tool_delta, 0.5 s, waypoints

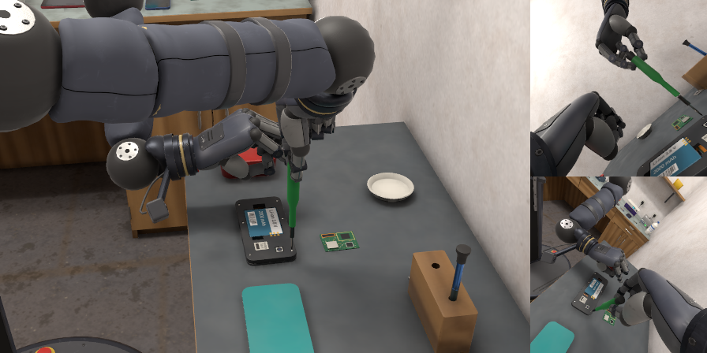R 35 463 717, 1 100 3, -19 -2 98, 2, tips 16 35 124, 17 59 125, 6 45 63, -10 43 56, -22 42 50. L 33 530 831, 85 49 19, -51 86 6, 0, tips 21 -44 80, 18 -48 125, 6 -43 74, -10 -40 67, -22 -39 60. Base. Camera 1489, 0 56 83, 100 1 0

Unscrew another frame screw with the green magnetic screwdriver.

R501499500502497596498t502526489i504474488m500500500r500499500l500500500 L500500500499500500500t500500499i500500500m500500500r500500500l500500500 B501500500
